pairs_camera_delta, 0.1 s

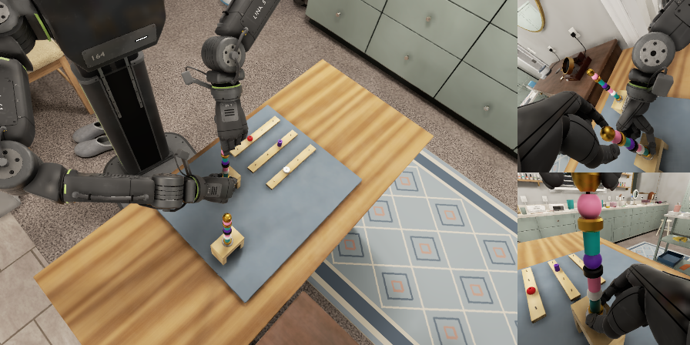R -85 16 913, 8 -17 98, 98 20 -5, 8, tips 17 23 104, 14 49 104, 5 38 52, -8 36 47, -18 35 43. L -77 -63 794, -7 48 87, -20 -87 46, 13, tips 13 -22 104, 13 -58 105, 6 -37 57, -8 -33 51, -18 -33 46. Base. Camera 892, 7 -49 -87

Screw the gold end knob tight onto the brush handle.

R: position x=-2 y=+3 z=+7 rotation rx=-0.1 ry=-0.5 rz=+0.2 grip=-8 thumb thumb_x=-3 thumb_y=+15 thumb_z=-4 index index_x=+1 index_y=-12 index_z=-5 middle middle_x=+0 middle_y=+0 middle_z=+0 ring ring_x=+0 ring_y=+0 ring_z=+0 little little_x=+1 little_y=-1 little_z=+1 | L: position x=+1 y=+2 z=-2 rotation rx=+1.9 ry=-16.5 rz=-29.7 grip=-1 thumb thumb_x=+0 thumb_y=+0 thumb_z=+0 index index_x=+0 index_y=+0 index_z=+0 middle middle_x=+0 middle_y=+0 middle_z=+2 ring ring_x=+0 ring_y=+0 ring_z=+0 little little_x=+0 little_y=+0 little_z=+0
